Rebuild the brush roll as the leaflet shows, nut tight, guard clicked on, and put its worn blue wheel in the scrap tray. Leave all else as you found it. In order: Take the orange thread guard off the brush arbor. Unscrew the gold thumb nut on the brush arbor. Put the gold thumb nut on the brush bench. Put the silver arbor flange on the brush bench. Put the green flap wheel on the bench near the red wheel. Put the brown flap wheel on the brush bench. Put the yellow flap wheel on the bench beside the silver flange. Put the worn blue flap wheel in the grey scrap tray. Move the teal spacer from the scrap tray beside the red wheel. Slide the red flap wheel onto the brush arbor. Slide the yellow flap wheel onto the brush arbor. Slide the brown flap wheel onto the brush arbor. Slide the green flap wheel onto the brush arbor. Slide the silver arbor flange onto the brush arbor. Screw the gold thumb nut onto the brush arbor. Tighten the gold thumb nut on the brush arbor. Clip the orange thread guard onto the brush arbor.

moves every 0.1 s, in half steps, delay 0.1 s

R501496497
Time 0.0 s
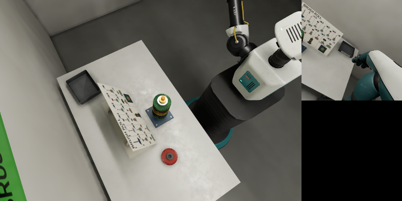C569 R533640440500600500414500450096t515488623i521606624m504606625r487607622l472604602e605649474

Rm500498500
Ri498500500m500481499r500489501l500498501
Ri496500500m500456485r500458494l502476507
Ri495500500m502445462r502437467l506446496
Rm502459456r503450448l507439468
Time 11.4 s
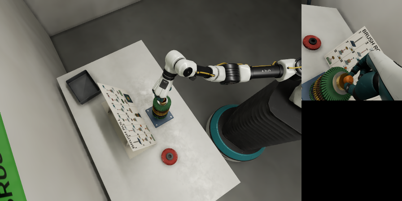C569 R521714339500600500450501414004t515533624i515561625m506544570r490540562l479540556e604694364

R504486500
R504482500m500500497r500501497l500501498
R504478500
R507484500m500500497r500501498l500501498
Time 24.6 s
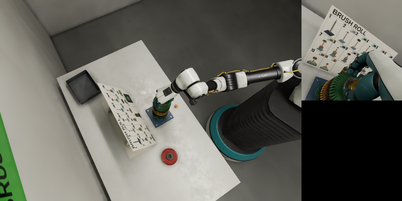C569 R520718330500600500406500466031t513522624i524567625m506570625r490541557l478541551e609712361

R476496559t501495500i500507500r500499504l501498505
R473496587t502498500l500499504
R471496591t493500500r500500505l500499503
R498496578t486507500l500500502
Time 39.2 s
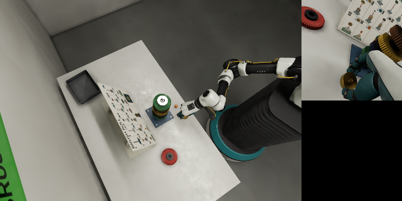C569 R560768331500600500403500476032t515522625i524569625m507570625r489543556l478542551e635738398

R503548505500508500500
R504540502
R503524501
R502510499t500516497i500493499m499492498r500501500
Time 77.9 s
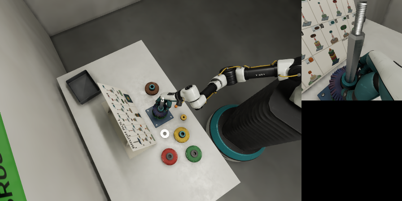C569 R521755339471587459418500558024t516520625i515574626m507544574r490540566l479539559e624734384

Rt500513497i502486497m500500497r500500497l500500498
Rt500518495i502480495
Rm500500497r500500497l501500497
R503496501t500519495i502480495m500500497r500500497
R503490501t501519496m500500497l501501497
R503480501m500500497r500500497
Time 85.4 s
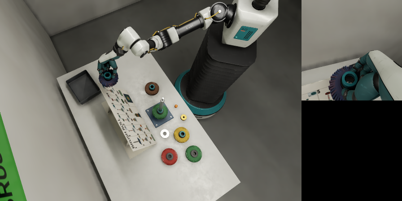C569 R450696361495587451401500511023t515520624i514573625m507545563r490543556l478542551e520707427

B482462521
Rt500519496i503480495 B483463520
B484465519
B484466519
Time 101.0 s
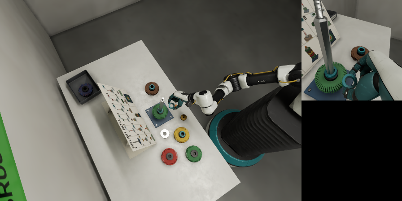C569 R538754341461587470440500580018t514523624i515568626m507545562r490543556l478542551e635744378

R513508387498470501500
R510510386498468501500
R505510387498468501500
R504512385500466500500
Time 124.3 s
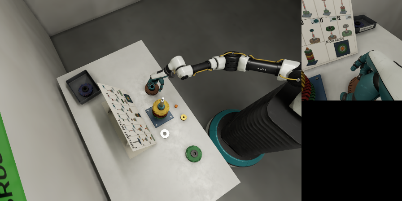C569 R511758374487587452404501528035t515512624i515582626m506543574r490540566l478539559e623718399

R493538548500538500500
R495534539500536500500
R497528528501534502500
R501522516501526502500
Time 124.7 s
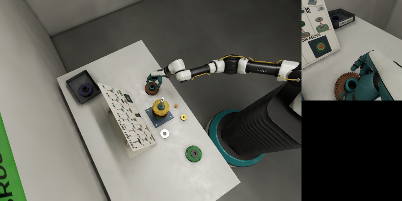C569 R509767384475587457414501551035t515512624i515582626m506543574r490540566l478539560e625722397

R503514508500520500500
hold
hold
hold
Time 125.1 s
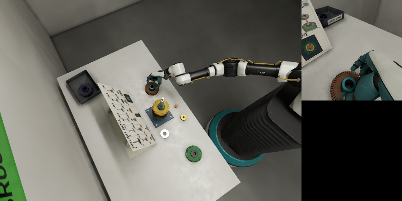C569 R509770385470587460421500561035t515512624i515582626m506543574r490540566l478539560e625726394

R504512500
R504530500
R504540500
R504534500
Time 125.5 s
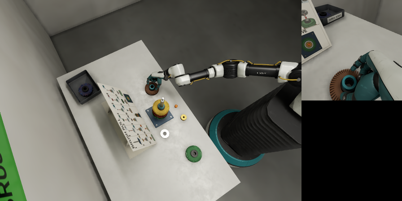C569 R509774385470587460421501561035t515512624i515582626m506543574r490540566l478539560e625727392

R504520500
hold
hold
Rt500506500i500494500
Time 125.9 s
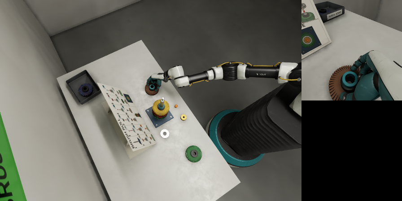C569 R509778385470587460421500561035t516512624i515582626m506543574r490540566l478539560e625729389

Rt500512500i500488500
hold
Rt499511500i500487500
Rt499502499i500495499
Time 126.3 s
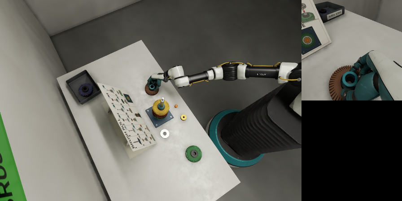C569 R509778385470587460421500561024t516519625i515574626m506543574r490540566l478539560e625729389

Rt500509498i501489497m500500498r500500498l501501498
Rt501517496i502482495m500500497r500500497
Rt501519496i502482495m500500497l501501497
Rt500520495i502480495m500500497r500500497
R506492501m500500497r500500497l500500498
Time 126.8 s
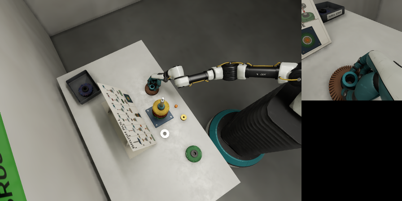C569 R508778385470587460421500561023t516520624i515572625m506543571r490540563l479540557e625729389

R506486501t500519496m500500497r500500497l500500498
R506474501t501516497i502483497m500500497r500500497l500500498
R504464500t501510498i501489498m500500497l500501498
R503470498t501509499i501491499m500500497r500501497l500501498
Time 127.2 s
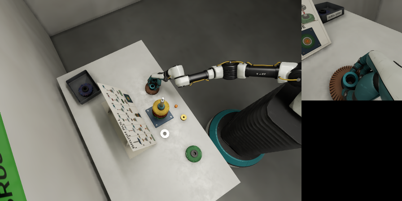C569 R509776386470587460421500561023t515520624i515572626m506543567r490540560l479540554e625728390

R504484500i501490498m500500497l500501498
Rt501512498i501488498m500501498l500501498
Rt502515497i502486497m500501498r499501498
Rt502517496i502484496m500501499
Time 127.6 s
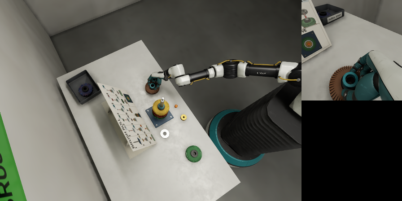C569 R509773385470587460421500561024t515519624i515572626m506544564r490541557l478542552e625727392

R504482495t502519496i503482496r499501499
R507462486t501520496i502481495r500501499
R511434476
R512410471500498500500i502481495
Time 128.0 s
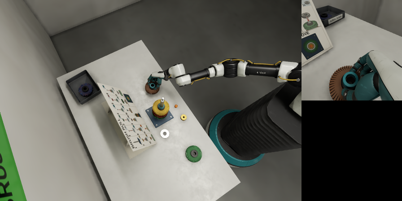C569 R509769384470587460421500561023t515520624i515572625m506545563r490542556l478542551e625727393

R510392472r500501500
R509384473500498500500
R508382476
R508380476
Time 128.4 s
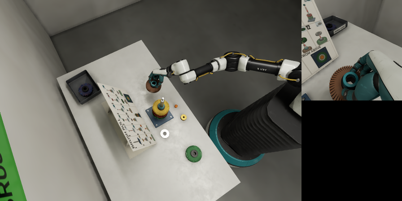C569 R510749378470587460420500560023t515520624i515572625m506545563r490543556l478542551e625719400

R508382476500500500500
R510382472
R512386466500502500500
R514388460
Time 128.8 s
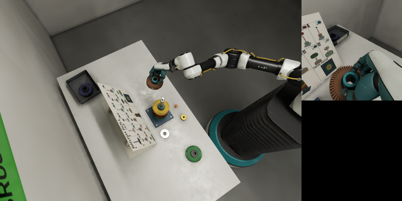C569 R511726373470587460420500560023t515520624i515572625m506545563r490543556l478542551e621712400

R517394449
R522400438
R526414426
R532430413
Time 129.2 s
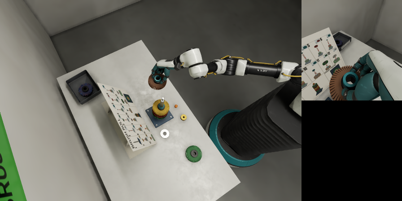C569 R514706362470587460421500561023t515520624i515572625m506545563r490543556l478542551e614712387

R533456407500496500500
R534482409500494500500
R528506429500494500500
R520522454500492500500
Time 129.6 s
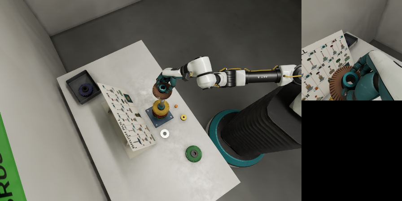C569 R520700344471587460419500559023t515520624i515572625m506545563r490543556l478542551e610714368

R509524477
R506512491
hold
R504496500500498500500
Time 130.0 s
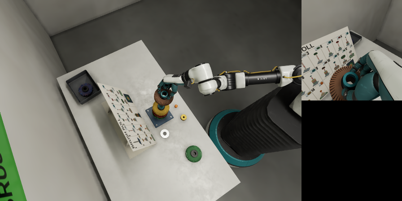C569 R521704339472587459418500557023t515520624i515572625m506545563r490543556l478542551e611718366

hold
hold
R502506499
R501518497500498500500
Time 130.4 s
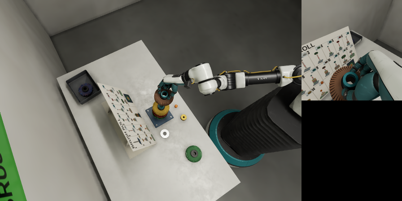C569 R521704339472587459417500556023t515520624i515572625m506545563r490543556l478542551e611718366

R501534497
R502542499
R503540501
R503532501
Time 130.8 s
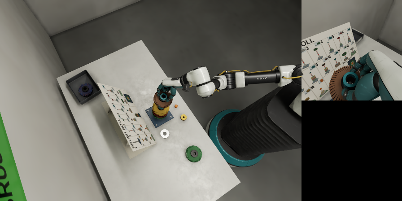C569 R521712339473587459417500555023t515520624i515572625m506545563r490543556l478542551e613721369

R503524501
R504524500
R504532500
R503544501
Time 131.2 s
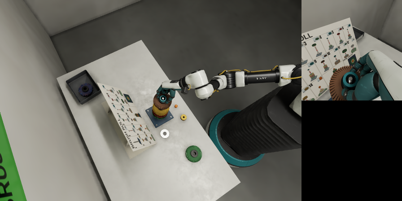C569 R521718339473587458417500555023t515520624i515572625m506545563r490543556l478542551e615724372

R503556501
R503560501
R504554500
R504540500
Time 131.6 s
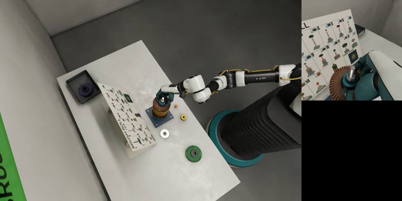C569 R521730339473587459417500555023t515520625i515572625m506545563r490543556l478542551e619728375

R504520500
hold
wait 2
R503496501t501510498i501490498
Rt499500500i500500501
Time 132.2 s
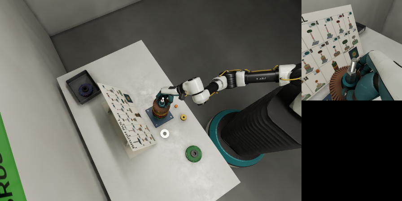C569 R521735339473587458417500555023t516520625i515573625m506545563r490543556l478542551e621730376

R503494501t500498500i500502500
R504490502t500496500i500504500
R513480516t500492500i500508499m500499503r500499502l500499501
R522470531m500500506r500500504l500500503
R532468546t500496500i500504500m500500506r500499504l500499504
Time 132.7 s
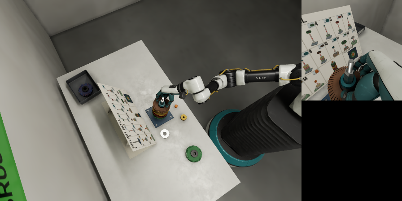C569 R522733341473587459417500555033t515514625i515579625m506544565r490542557l478541552e621730378

R538472552498504501500m500500506r500497504
R539476539500510500500t500501500m500499505r500498504l501497504
R539482515500516500500m500499504r500499505l501498503
R545486485500512500500l501499503
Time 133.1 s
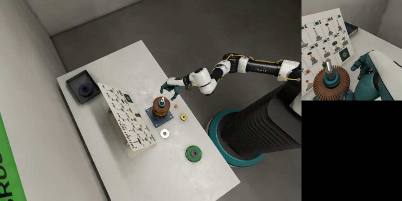C569 R529728349470587460419500559035t515512625i515582626m506543572r490540563l478539557e624720397

R553490461500504500500r500500502
R560496435500490500500m500500501r500500501l500500501
R563502416499478498500r500500501l500500501
R562508408499470498500
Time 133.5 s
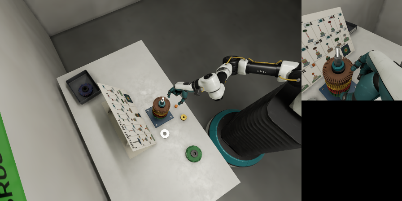C569 R539727340470586460419500559035t515512625i515581626m506543574r490540565l479539559e625724396

R558512403500468500500
R555518400500464500500
R555522400500462500500
R553526401500462500500
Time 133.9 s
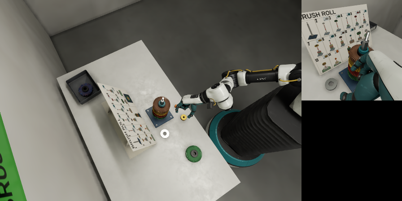C569 R550731320481587454408500539035t515512625i515581626m506543574r490540566l479539560e628738380

R549530404500462500500
R548536405500460500500
R547542407500460500500
R544548410500460500500
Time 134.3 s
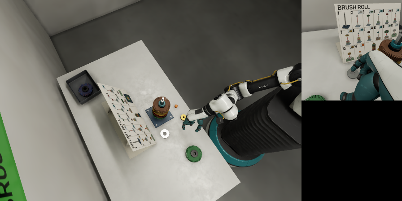C569 R560738301494587451401500513035t515512625i515581626m506543574r490540566l479539560e635748363

R542556413500460500500
R540566419498460501500
R537574428498462501500
R530582443500464500500
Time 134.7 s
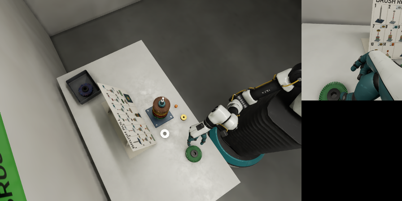C569 R568751284508587451401500485035t515512625i515581626m506543574r490540566l479539560e644753350

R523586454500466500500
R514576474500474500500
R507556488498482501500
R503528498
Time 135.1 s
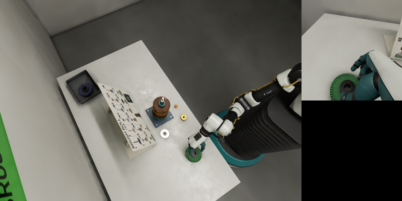C569 R572767276518587454407500464035t515512625i515581626m506543574r490540566l479539560e649756348

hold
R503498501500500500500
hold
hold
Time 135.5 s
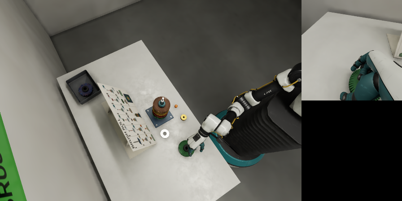C569 R572770276519587454408500462035t515512625i515581626m506543574r490540566l479539560e649756349

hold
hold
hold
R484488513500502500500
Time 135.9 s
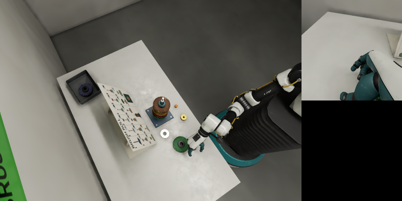C569 R572770276519587454407500462035t515512625i515581626m506543574r490540566l479539560e649756349

R464484528500504500500
R440486546500506500500
R429496553500506500500
R440502546
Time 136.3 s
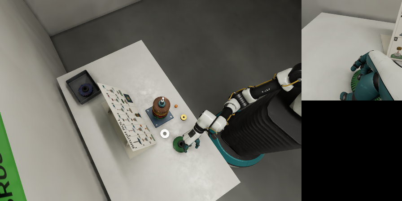C569 R564768282518587453406500465035t515512625i515581626m506543574r490540566l479539560e644754354

R457506533
R479504516
hold
hold
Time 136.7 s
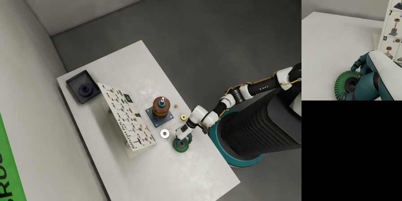C569 R556770288518587453406500466035t515512625i515581626m506543574r490540566l479539560e638750359

hold
R495500508
R487504513
R489516512
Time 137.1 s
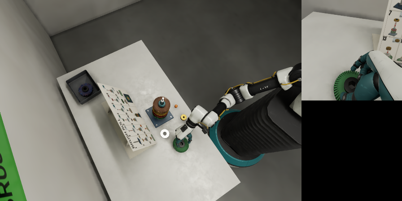C569 R555770289517587453406500466035t515512625i515581626m506543574r490540566l479539560e637750359

R496526505
R503536501
R502532499
R503520501
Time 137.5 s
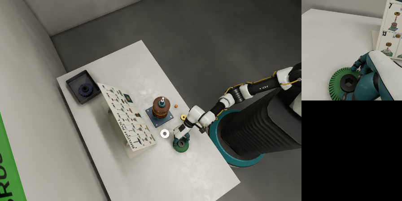C569 R553776290517587453406500466035t515512625i515581626m506543574r490540566l479539560e637750360

hold
hold
hold
Rt499505500i500494500
Rt499511500i500488500
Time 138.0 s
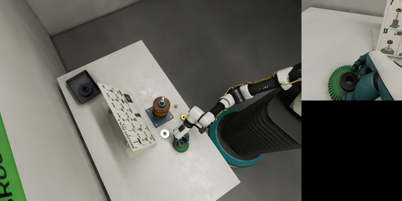C569 R553778290517587453406500466034t516513625i515581626m506543574r490540566l479539560e638750360

Rt499511500i500488500
Rt499511500i500488500
Rt499502499i500495499
Rt500509498i501488497m500500498r500500498l500501498
Rt501516496i503482495m500500497r500500497l501500497
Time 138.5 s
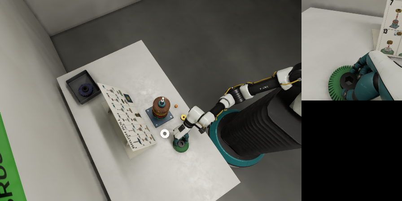C569 R553778290517587453406500466024t516519625i515573626m506543574r490540566l479539560e638750360

Rt501519496i503481495m500500497l501501497
R504498500t501520495i503480495m500500497r500500497l501501497
R504492500i502480495m500500497r500500497
R504482500m500500497r500500497l500500498
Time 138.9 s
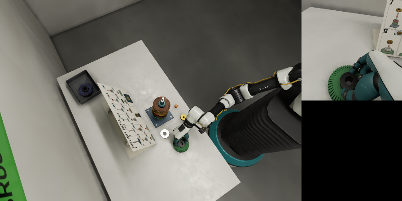C569 R553778290517587453406500466022t516520624i516572626m506543570r490540562l479540556e638750360

R500458500500502500500t500517497i501483496m500500497r500500497l500500498
R497432502t501511498i501488497m500500497l500500498
R489408509498502501500t501510498i501489498m500500497r500501497l500501498
R483394514498502501500t501513498i501488498m500500497l500501498
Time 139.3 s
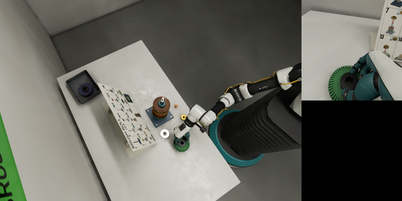C569 R553769290517587453406501467023t515520624i515572625m506543566r490540559l479540553e636749360

R475388521t501515497i502486497
R473390525t501517497i502484496m500501498r499501499l500501499
R472390530t502518496i503481495
R470390534t502520496i503480495m500501499r500501499
